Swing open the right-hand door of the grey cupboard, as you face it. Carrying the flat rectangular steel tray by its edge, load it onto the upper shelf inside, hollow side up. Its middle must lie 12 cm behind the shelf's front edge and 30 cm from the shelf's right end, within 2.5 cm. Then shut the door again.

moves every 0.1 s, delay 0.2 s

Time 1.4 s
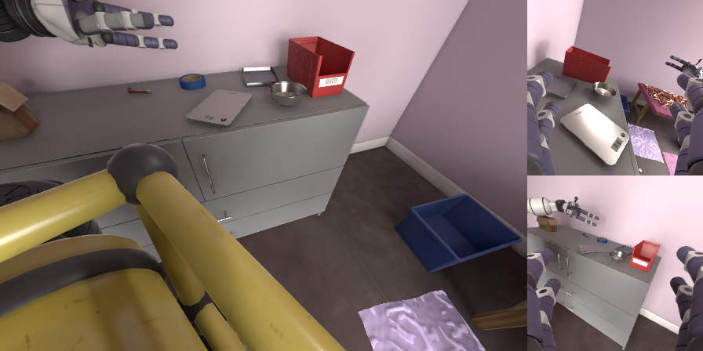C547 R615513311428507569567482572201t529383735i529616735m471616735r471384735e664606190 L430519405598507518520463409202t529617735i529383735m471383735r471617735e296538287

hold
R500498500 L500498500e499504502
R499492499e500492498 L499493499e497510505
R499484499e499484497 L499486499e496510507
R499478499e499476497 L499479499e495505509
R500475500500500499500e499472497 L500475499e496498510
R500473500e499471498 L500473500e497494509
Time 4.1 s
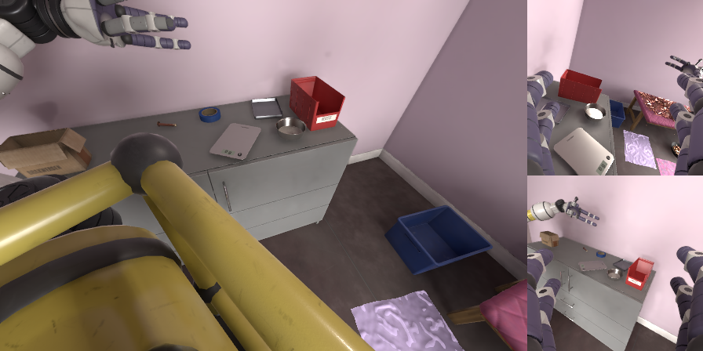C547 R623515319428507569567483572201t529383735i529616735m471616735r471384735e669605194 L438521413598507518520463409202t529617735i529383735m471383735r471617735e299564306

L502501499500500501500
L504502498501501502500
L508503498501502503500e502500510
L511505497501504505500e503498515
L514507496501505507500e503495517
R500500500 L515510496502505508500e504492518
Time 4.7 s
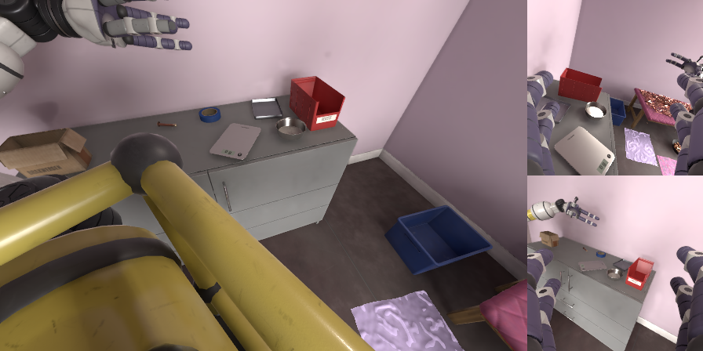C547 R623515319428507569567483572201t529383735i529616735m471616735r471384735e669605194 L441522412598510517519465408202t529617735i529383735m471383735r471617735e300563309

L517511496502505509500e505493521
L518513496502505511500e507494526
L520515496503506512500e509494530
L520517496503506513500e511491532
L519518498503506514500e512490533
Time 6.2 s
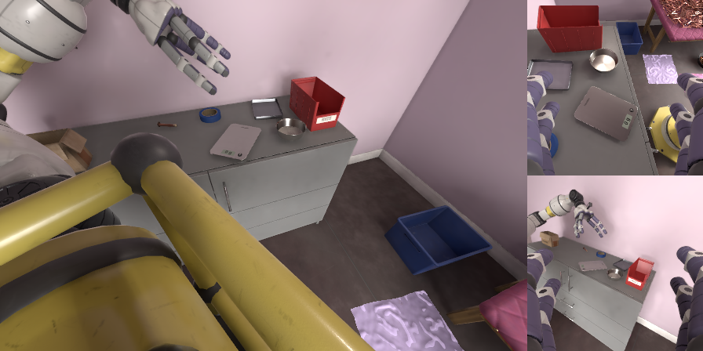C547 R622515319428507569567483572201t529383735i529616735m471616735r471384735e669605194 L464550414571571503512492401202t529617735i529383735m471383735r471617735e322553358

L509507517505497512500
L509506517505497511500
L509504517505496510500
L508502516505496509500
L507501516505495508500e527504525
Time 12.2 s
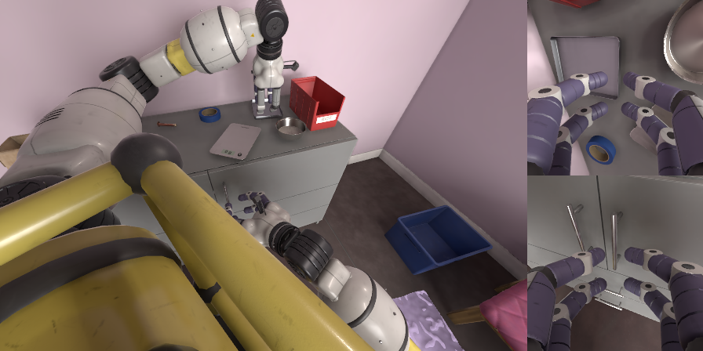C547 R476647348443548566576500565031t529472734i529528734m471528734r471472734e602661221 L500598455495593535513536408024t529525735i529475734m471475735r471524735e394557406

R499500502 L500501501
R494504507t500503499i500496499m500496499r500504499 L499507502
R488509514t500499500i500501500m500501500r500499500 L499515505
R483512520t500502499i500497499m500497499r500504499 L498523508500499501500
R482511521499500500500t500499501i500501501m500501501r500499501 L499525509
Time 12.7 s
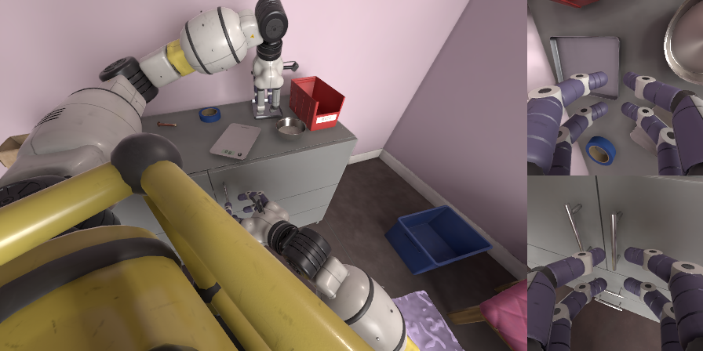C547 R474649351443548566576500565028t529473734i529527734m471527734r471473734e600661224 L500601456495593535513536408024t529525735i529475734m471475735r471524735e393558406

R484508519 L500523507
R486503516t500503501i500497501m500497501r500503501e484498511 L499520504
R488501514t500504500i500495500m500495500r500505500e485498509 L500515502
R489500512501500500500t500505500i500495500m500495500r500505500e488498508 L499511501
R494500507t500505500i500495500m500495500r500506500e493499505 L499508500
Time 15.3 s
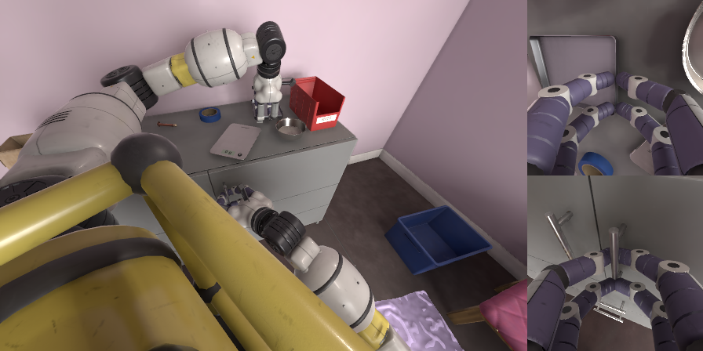C547 R464653362443550565575500566000t530491733i529508732m471509733r471491734e590659233 L499614459495593536514536408000t529512734i529487734m471487734r471512734e392563406

L500502500m500530485
L499495500
L499487500
L500481501
L501481500
L500489500
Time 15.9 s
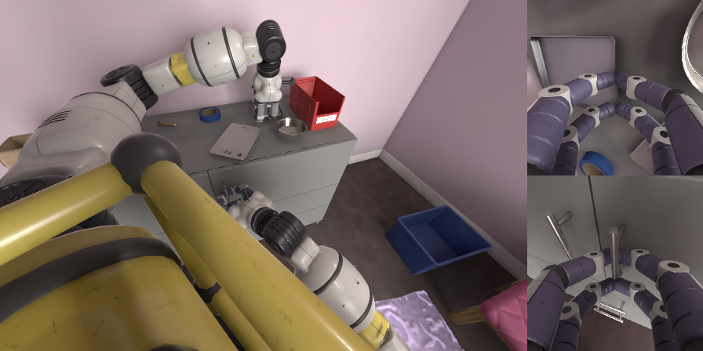C547 R464653362443550565575500566000t530491733i529508732m471509733r471491734e590659232 L499611459494593535514536408000t529510734i529488734m471489734r471511734e392561406

hold
hold
hold
R503500496501499501500
R506499492 L501498499502500500500
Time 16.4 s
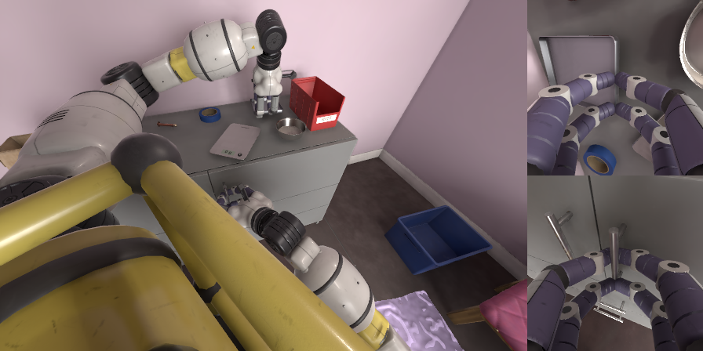C547 R464653362443550565575500566000t530491733i529508732m471509733r471491734e590659232 L499608459494594535514535407000t529510734i529487734m471488734r471511734e393560406

R507499490502498501500 L501491499505500500500
R508499488502498501500 L501483497509500501500
R513499480501496501500 L504474488513500502500
R518499471501495501500 L508471476514499502500e508488502
R525499461501493501500e539501471 L513478463511498502500e511478502
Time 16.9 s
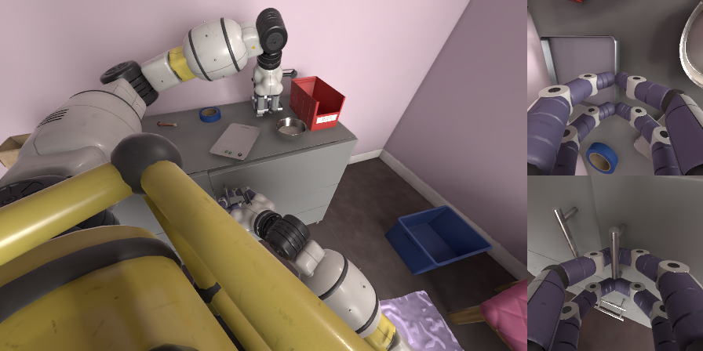C547 R466653357441549564574500568000t530491733i529508733m471509733r471491734e596659229 L499603459494590542513543411000t529510734i529487734m471488734r471511734e393559406

R530499455501491501500 L516489452
R534499453501490501500 L519495448502498501500e518461501
R537499454501490501500 L518500446499497501500e519454500
R539499455501490501500 L519499443499496501500e525445498
R540499457500489501500 L519496441499497500500e528448496
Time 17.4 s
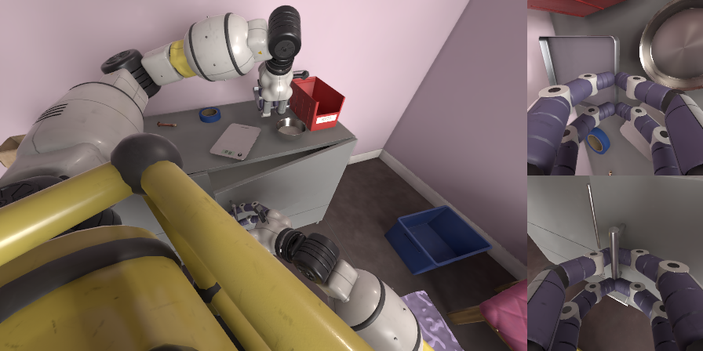C547 R478653335433549556564500577000t530490733i529508733m471509733r471490734e619656214 L506595439491584554515555418000t529510734i529487734m471488735r471511734e400545407

R542499459500489501500t500516492 L518500446498497500500e528451494
R543499461500489501500t500517492 L517501448e531448490
R545499462500490501500i500476487 L519498445498498500500e534444486
R546499464500490501500 L518498446498497500500e537445483
R547499466500489500500t500518491i500476487m500474487r500528486 L517500447e539448480
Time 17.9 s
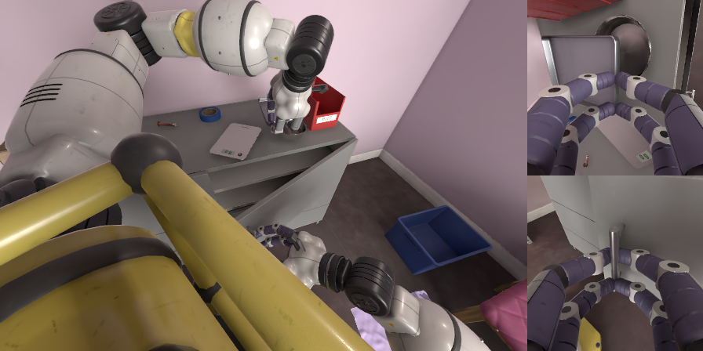C547 R498653313424548544549499587000t530489733i529508733m471509733r471490734e644644194 L516595411489583554519555419000t529510734i529487734m471488735r471511734e416518403

R549499468500489501500e530475459 L518499447498498500500e540456480
R550499471499490501500e523480459 L518499447498497500500e543469483
R552499472500490501500t500517492e519481460 L518499446498497500500e545480485
R551499475500490501500 L518499447499498501500e545485487
R553499476500490501500 L518500447499498501500e547483482
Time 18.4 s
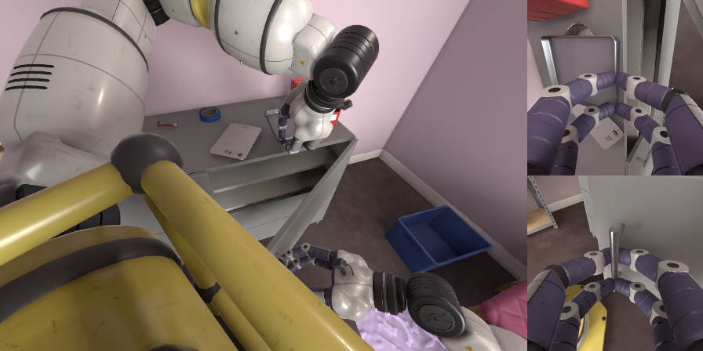C547 R521653294418549530534500594000t530490733i529507733m471509733r471490734e659631173 L525595383486584553523555420000t529510734i529487734m471488735r471511734e438498394

R555499478500491501500 L520501446499497500500i500530485r500474487e546470471
R556499479500493501500 L519503446499497500500e546470468
R555499482 L517511449499498500500e546484474
R555499483 L515522455499498500500e546499481
R557499485499502502500 L511537466e543511489
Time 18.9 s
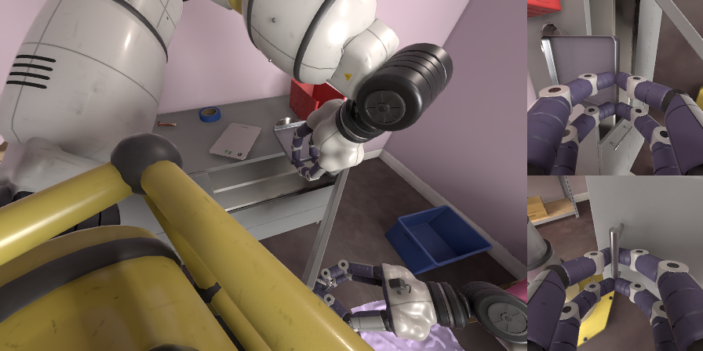C547 R545653282415549518520499598000t530491733i529507733m471509733r471490734e665624159 L533596358484584552526555421000t529510734i529488734m471488735r471511734e458488383

R557499487500503502500 L508546478e536519497
R557499489500504501500 L503554490e529526503
R557499491500504501500 L501555498e521528508
R559499494500504501500 L497553507e513529511
R559499497 L495550514
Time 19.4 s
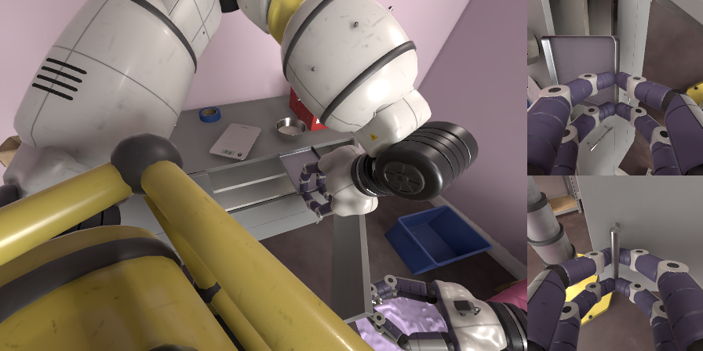C547 R574653272415549519522499598000t529491733i529508733m471509733r471491733e668615140 L538615343482583552527555421000t529510734i529488734m471488735r471511734e480494377

R559499499499504501500 L493541521e493533524
R558499501499504502500 L491531526
R558499503500504502500e495509498 L489521531
R558499505500504502500e489526505 L488515533
R556499508500504502500e487533511 L488510535
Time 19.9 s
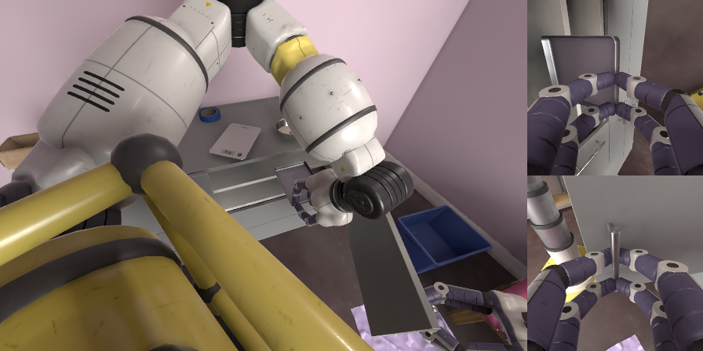C547 R604653269416549523527500596000t529492732i529507733m471510734r471491733e669608132 L536638351482584551527554421000t529510734i529488734m471488735r471511734e483509385

R556499510500504502500e487533518 L487507537
R553499511500504502500e488531524 L487505537
R547499512e489528527 L488504536
R535499510500503502500m500471485e491523525 L490503529
R523499508e492517518 L493502521
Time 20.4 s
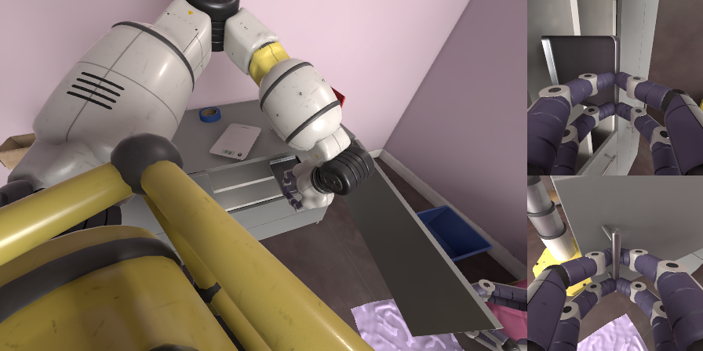C547 R636653273418550528532500595000t529493732i529507733m471511734r471492733e663624141 L528644371483585550527553420000t529510734i529488734m471488735r471511734e464513395

R510499505e494511509 L497500510
R503499503501501503500e497506503
hold
hold
L498504502503499501500t500484493i500527487m500527487r500477490
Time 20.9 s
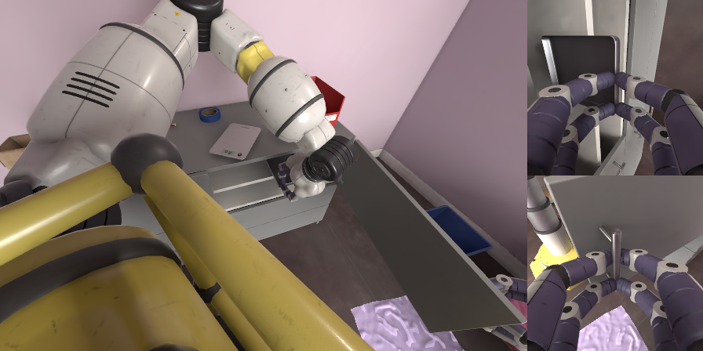C547 R645653275418550529533500594000t529494732i529506733m471511734r471493732e661628146 L526645379483585550527553420000t529510734i529488734m471488735r471511734e459514397

L497509505504499501500t500488495i500522489m500522490r500482492
L496510509504500501500t500490496i500519491m500519492r500486494
L495507512505500501500t500492496i500516492m500516493r500488495
L495503514505500502500t500493497i500514493m500515493r500490496
L495501514t500495498i500511495m500511495r500493497
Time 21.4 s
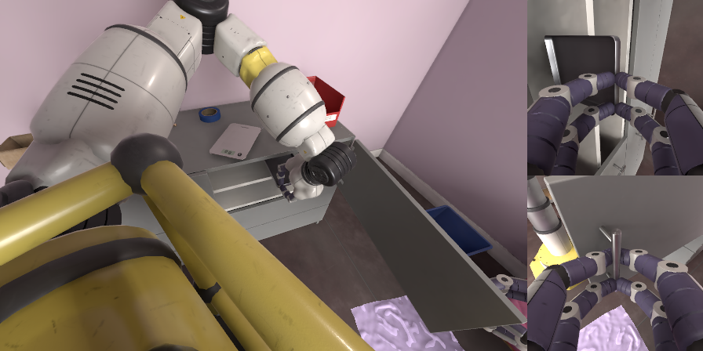C547 R645653275418550529533500594000t529494732i529506733m471511734r471492732e661628146 L525648381482582554527557422000t529511734i529487734m471487735r471512734e462516397

L497499510502500501500t500498499i500504498m500504498r500497499
Lt500501500i500499500m500499500r500501500
Lt500502500i500497500m500497500r500502500
Rt500513494i500477487m500470484r500525488 Lt500504500i500495500m500495500r500504500
Lt500512500i500489500m500488500r500512500
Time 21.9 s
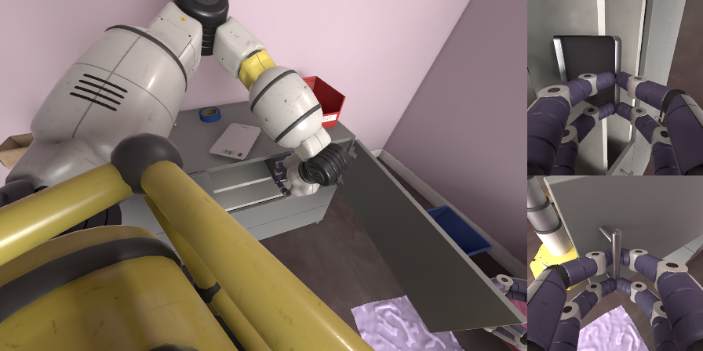C547 R645653275418550529533500594000t529494732i529506733m471511734r471493732e661628146 L523649386480580557526560425002t529513735i529486735m471486735r471514734e461516397

Lt500510500m500490499r500510500
Lt500507500
Li500498500
hold
hold
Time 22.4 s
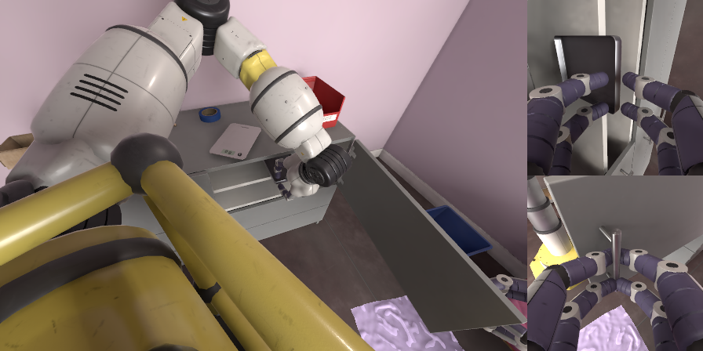C547 R645653275419550529533500594000t529494732i529506733m471511734r471492733e661628146 L523649386480580557526561425024t529525735i529475735m471475734r471524734e461516397

hold
L501499499
L503494492501499498500m500501500
L505489486503497496500t500503500i500497500m500498500r500503500
L505488485505495494500
L504492489506493493500
L503497494508492491500
L503499498510491489500m500499500e518500493
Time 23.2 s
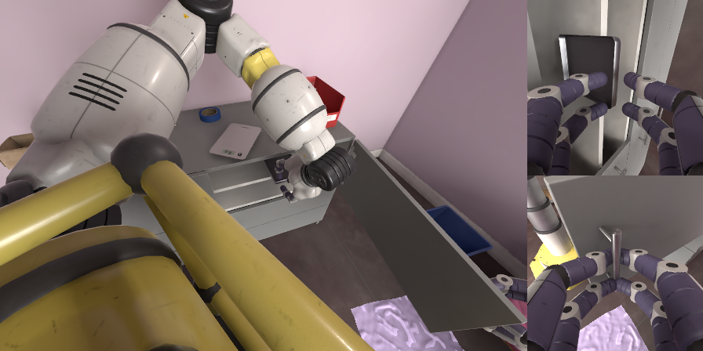C547 R645653275418550529533500594000t529494732i529506733m471511734r471492733e661628147 L525645381482578560534562429028t529527735i529473735m471473734r471527734e466514395

Rm500469483r500524488 L503501499510490488500
L502501499510490489500
L501501499510490489500
L502501500510490488500
L502501500510490488500
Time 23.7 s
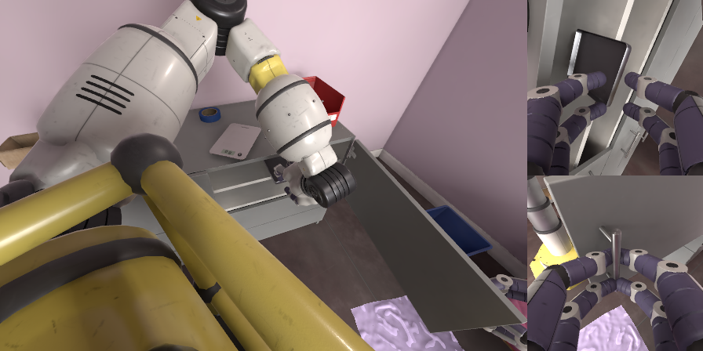C547 R645653275419550529533500594000t529494732i529506733m471511734r471492733e661628146 L526644381486570570558563448029t529527735i529472735m471472734r471527734e475516392

L503502500510490488500
L503501499510490489500
L502501499510490489500
L502501499510490489500e524511490
L502502499510490488500e528504484
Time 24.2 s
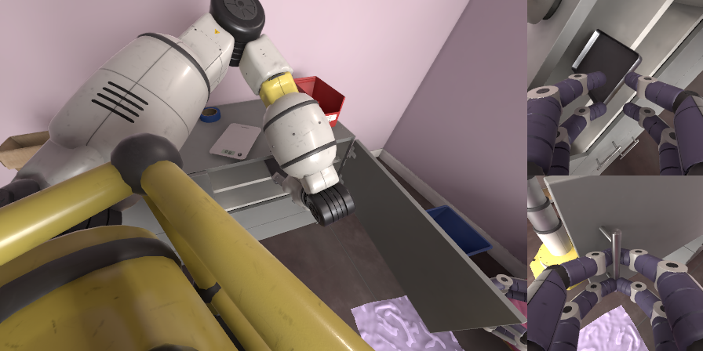C547 R645653275419550529533500594000t529494732i529506733m471511734r471492733e661628146 L528644381486560579579555472029t529527735i529472735m471472734r471527734e484522389

L503501500511490488500e532495478
L503501500510490489500e533492474
L503501500510490489500e532493473
L503500499510490488500e527499478
L503501499509490488500e524502480
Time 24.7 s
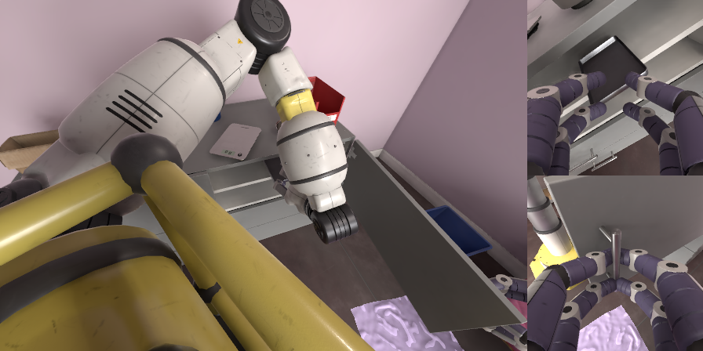C547 R645653275418550529533500594000t529494732i529506733m471511734r471492733e661628147 L529644381483547586592539497029t529527735i529472735m471472734r471527734e500522378

L503501500509489488500e524500479
L504501500509489489500e522503481
L503501500509490489500e521502480
L503501501509491489500e520499479
L503499500508492490500e517500481
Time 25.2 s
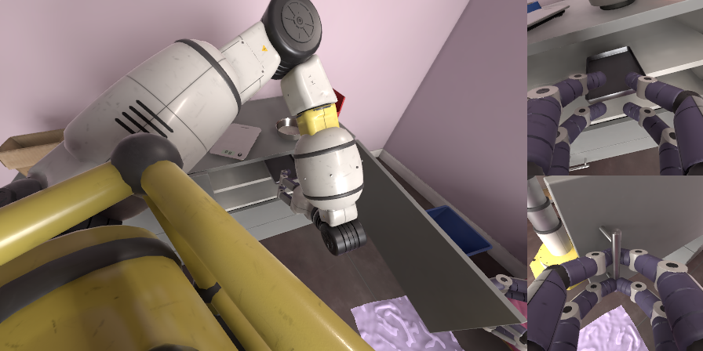C547 R645653275418550529533500594000t529494732i529506733m471511734r471492732e661628147 L530644381474536590596517521029t529527735i529472735m471472734r471527734e512523368

L503500500506494493500
L501501500503496495500
hold
hold
L500500500500500500500
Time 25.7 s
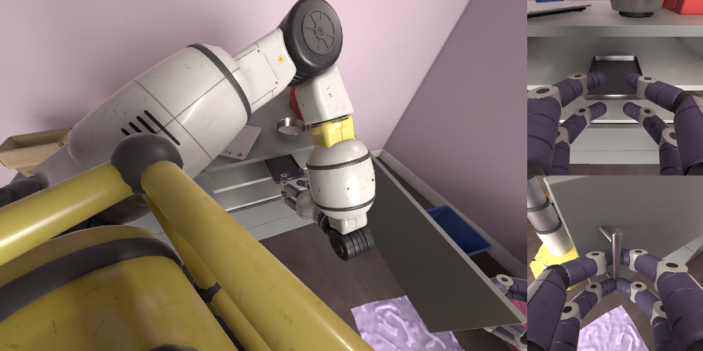C547 R645653275419550529533500594000t529494732i529506733m471511734r471492733e661628147 L531644382468530590594500533029t529527735i529472735m471472734r471527734e517524363

Rt500512494m500468482r500524489
L500500501
L497501509
L495502517501501501500
L493502521
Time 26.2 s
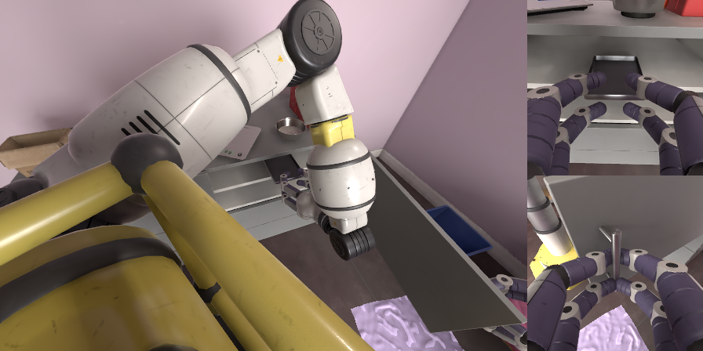C547 R645653275419550529533500594000t529493732i529506733m471511734r471492733e661628147 L530644382468530590594500533029t529527735i529472735m471472734r471527734e517524364

L493501520
L493499520
L493500521
L493500521
L493500520
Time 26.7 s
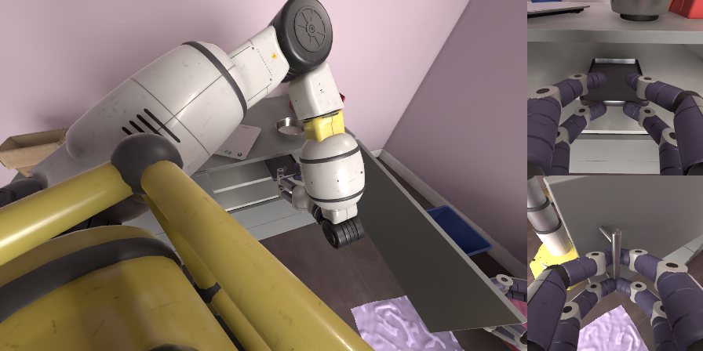C547 R645653275419550529533500594000t529493732i529506733m471511734r471492733e661628146 L527644392469528591595500533029t529527735i529472735m471472734r471527734e512522368

L493500520
L494500520
L494500519
L494500516e487501512
L497500509e490502510
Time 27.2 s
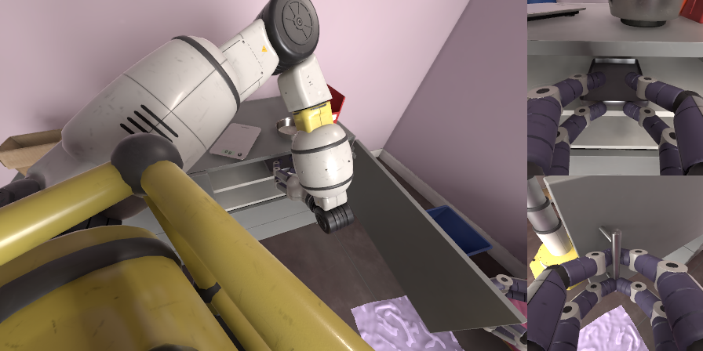C547 R645653275419550529533500594000t529493732i529506733m471511734r471492733e661628146 L524644403469529591594500533029t529527735i529472735m471472734r471527734e506520373

L499500503
hold
hold
L503499490
R497499501 L507498479499500500500
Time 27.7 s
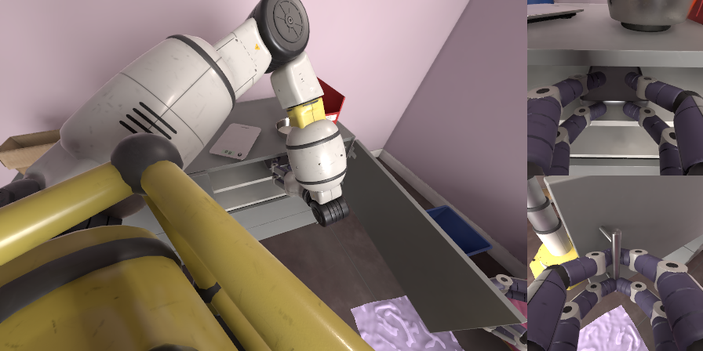C547 R645653275419550529533500594000t529493732i529506733m471511734r471492733e661628146 L522644406469529591595500533029t529527735i529472735m471472734r471527734e504521376

R488499499501501504500 L511496466498500499500
R477499497501501505500 L512494461498500499500
R463499495502500505500 L513488456497501499500
R453499494502499505500 L512480457496502499500
R446499495 L504466470493505499500
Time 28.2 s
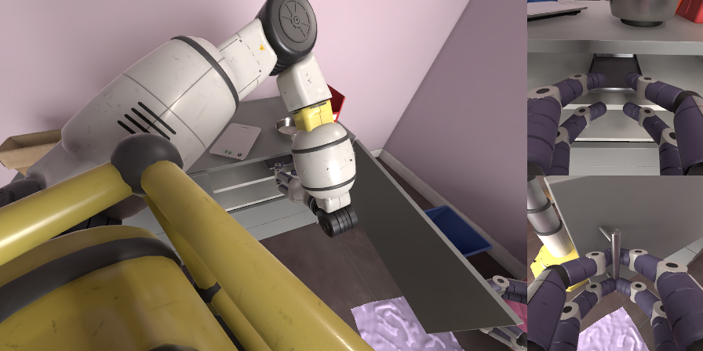C547 R639653274418550529533500594000t529493732i529506732m471511733r471492733e660629142 L527642392470532590595500532029t529527735i529472735m471472734r471527734e509520370

R444499496501498505500 L497454484491507499500
R443499498501497505500 L492447494490508499500e448441510
R442499501501497505500 L490446500489508499500e436441512
R442499503502497505500t500514494i500480489m500470484 L488446503489509499500e426446513
R443499505502497505500 L486448507490509499500
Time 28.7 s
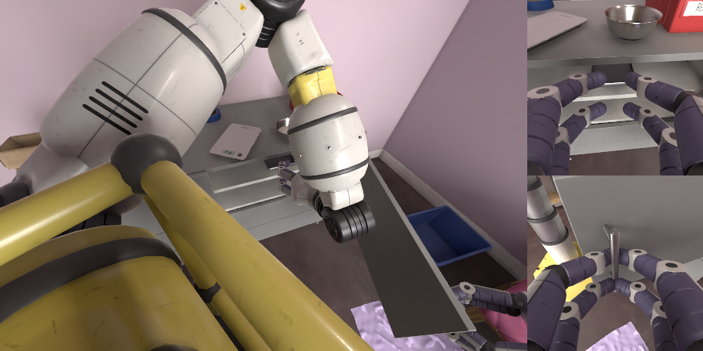C547 R612653270417550526530500595000t529492732i529504732m471509732r471490734e655634135 L528622380482545588598501519029t529527735i529472735m471472734r471527734e490496372

R447499506501497505500 L485453512491508499500
R451499508501497504500t500518491i500477488m500473485r500527487 L483458517491507499500
R451499510501497504500i500477487r500528486 L482465522492507499500
R447499512501497504500 L480469527493507499500e411495512
R445499514501496503500r500530485 L482478524495505499500
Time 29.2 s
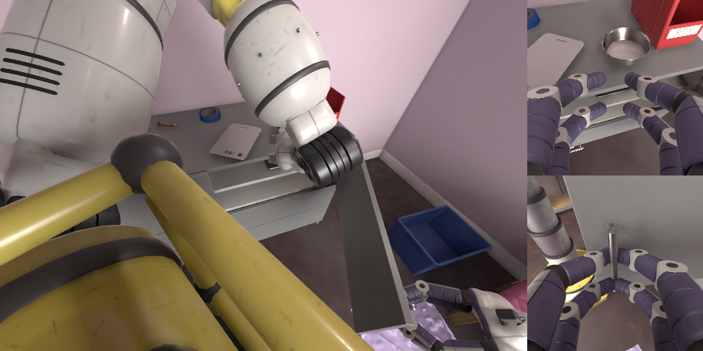C547 R584653271416549522526500597000t530489734i529506733m471508732r471489734e650640139 L521598385497561579600501502029t529527735i529472735m471472734r471527734e443480381

R445499516m500476488r500529486 L487484518497503499500
R445499518501497503500 L492492511499502500500
R448499519501497503500
R448499521502499503500
R449499522502503503500r500530485
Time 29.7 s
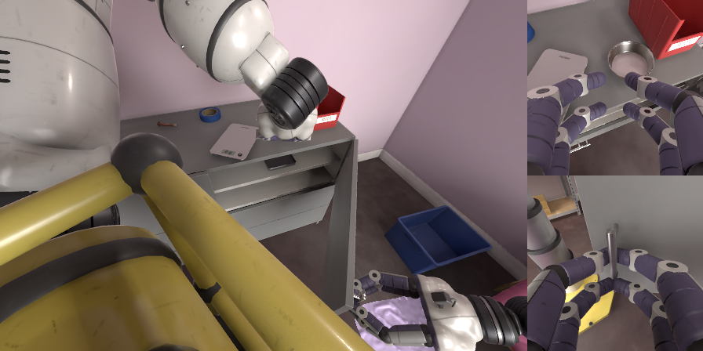C547 R556653278414549518521501598000t530489734i529506732m471507732r471488735e645649154 L515590394504568574600500494029t529527735i529472735m471472734r471527734e418482384

R449499523502506503500i500477488m500477489
R449499525502508503500
R450499527502510503500 L500500501
R452499528502510503500
R452499530502510503500
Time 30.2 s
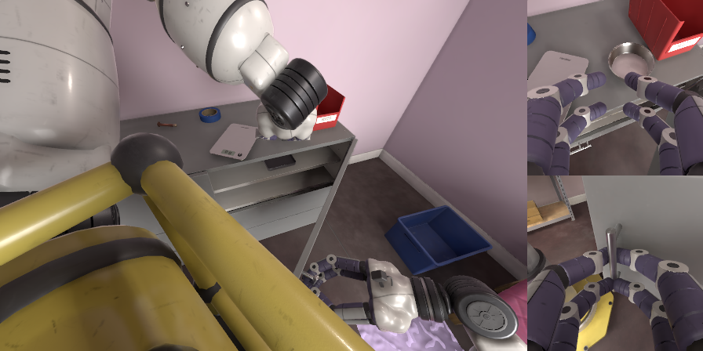C547 R530653289416549524528501596000t530488735i529507732m471507732r471488735e635658168 L515590394504567574600500495029t529527735i529472735m471472734r471527734e420482384

R454499531503510503500r500531484
R456499533503510503500
R456499535502510503500e460522524
R458499536502510502500e457521525
R459499538502510502500e455519525
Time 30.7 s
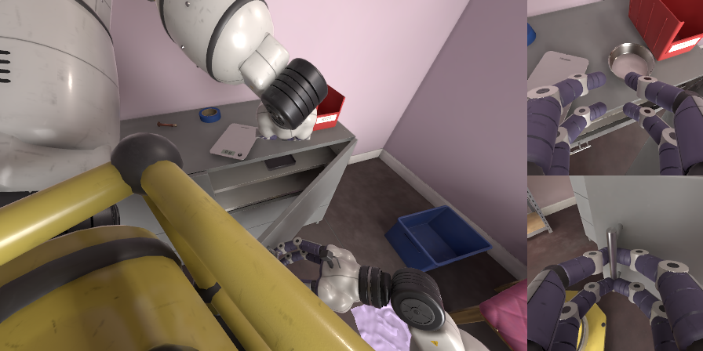C547 R506653306421548538544501590000t530488735i529507732m471507732r471488735e619667183 L515590394504567574600500495029t529527735i529472735m471472734r471527734e420482384

R460499540503510502500e454516524
R462499541503510502500m500476488e453514523
R464499542503510502500e453512523
R465499544502510502500e452510523
R466499546502510502500e451507523
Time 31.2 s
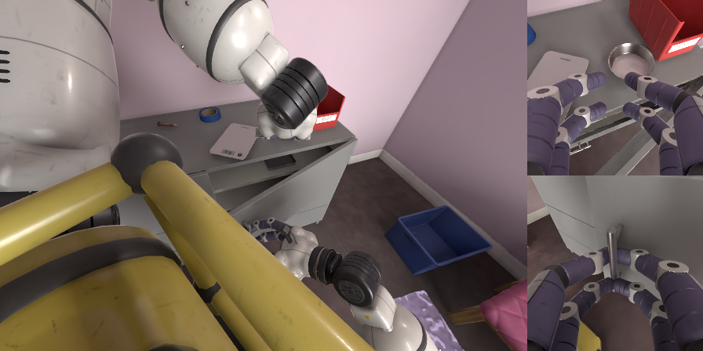C547 R486653326428548551558501581000t530488735i529507732m471507732r471488735e596674199 L515590394504567574600500495029t529527735i529472735m471472734r471527734e419482384

R468499546503510501500e451505522
R472499543503509501500e456503518
R477499538503509502500
R483499530502507502500
R488499521503505501500
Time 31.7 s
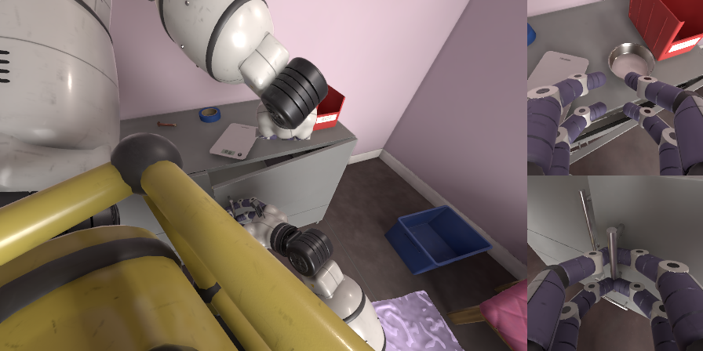C547 R470653350437548561570501571000t530488735i529507732m471508732r471488735e574674214 L515590394504567574600500495029t529527735i529472735m471472734r471527734e419482384

R491499515503504501500
R493499510502503501500
R495499508502502501500e489502498
R496499507502502501500
R497499504
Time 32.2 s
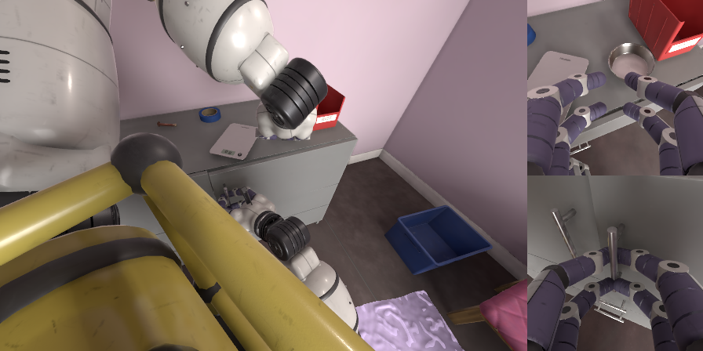C547 R465653360442548566575500566000t530488735i529507732m471508732r471488735e566673218 L515590394504567574600500495029t529527735i529472735m471472734r471527734e419482384

R498499502
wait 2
Rt499514493i500484493m500484493r500522490
Rt499504498i500498499m500498499r500506497
Rt500493500i500511502m500511502r500493500
Rt500487499i500522502m500526502r500479500
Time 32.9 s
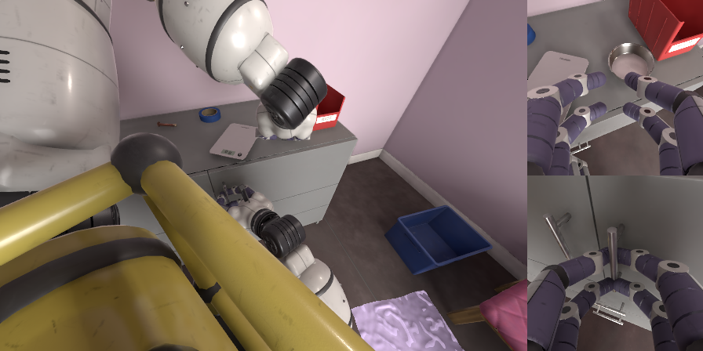C547 R464653362443548567577500564000t530488735i529508733m471508732r471488735e564673218 L515590394504567574600500495029t529527735i529472735m471472734r471527734e419482384

Rt500487500m500529502r500476500
Rt500487501i500514501m500516501r500484500
Ri500507500m500503500r500496500
Rt500496500i500507501m500497500r500502500
hold
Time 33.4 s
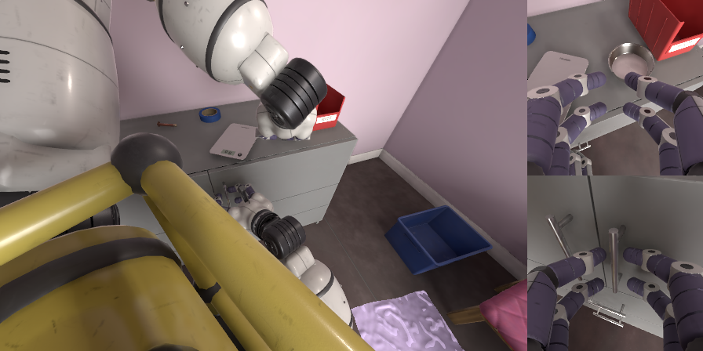C547 R464653362443546568576500565031t530470735i529527734m471534734r471466734e564673218 L515590394504567574600500495029t529527735i529472735m471472734r471527734e419482384

Ri500507501
R501500499i500507502
R507500493i500507502
R513500486
R516498481i500500501e513506484
R517495479i500497499e513506485
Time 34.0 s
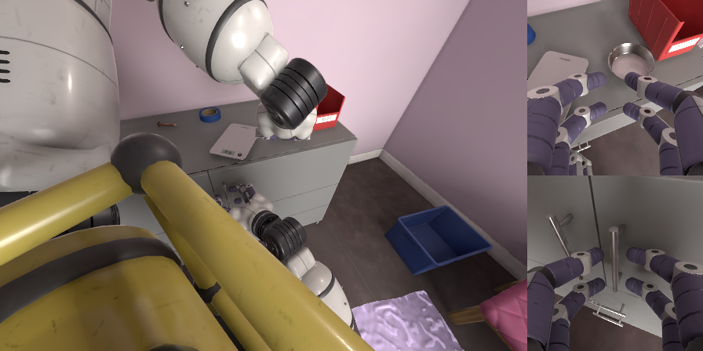C547 R466652360443546568576500564039t530470735i529534735m471531734r471469734e567674215 L515590394504567574600500495029t529527735i529472735m471472734r471527734e419482384

R518486478i500496499e514504488
R518479478e514501493
R518473478e513498498
R516473480e512498501
R512478485e510498503
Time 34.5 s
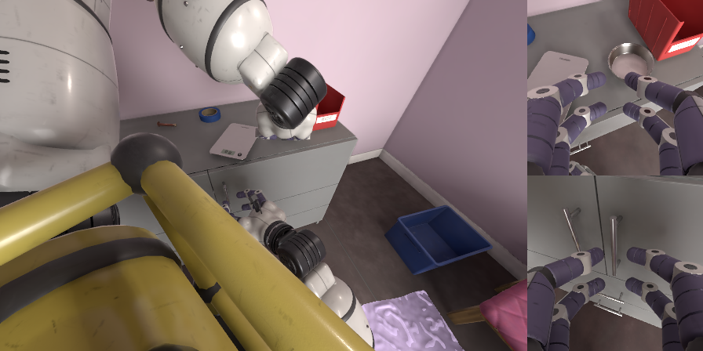C547 R475646349443546568577500564036t530470735i529531735m471531734r471469734e573676209 L515590394504567574600500494029t529527735i529472735m471472734r471527734e419482384

R508485491e507498504
R504493496
hold
hold
hold
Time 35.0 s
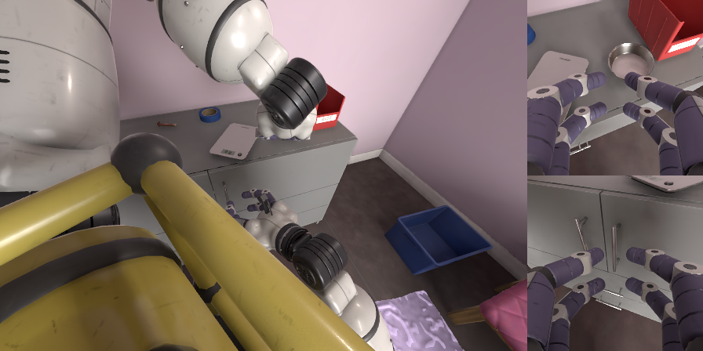C547 R480637343443546568577500564036t530470734i529531735m471531734r471469734e576675210 L515590394504567574600500495029t529527735i529472735m471472734r471527734e419482384

hold
hold
hold
hold
hold
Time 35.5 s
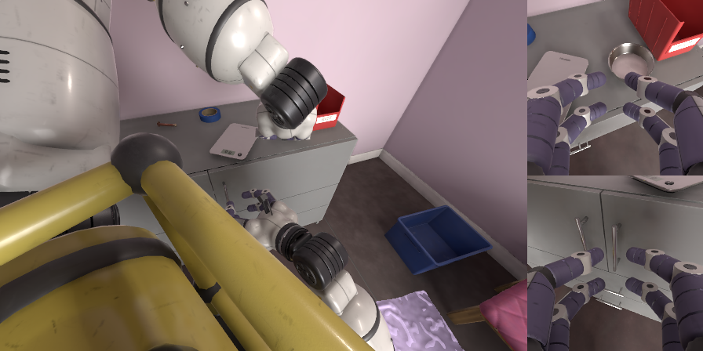C547 R480638343443546568576500565036t530470734i529531735m471531734r471469734e576675210 L515590394504567574600500495029t529527735i529472735m471472734r471527734e419482384

hold
hold
hold
hold
hold
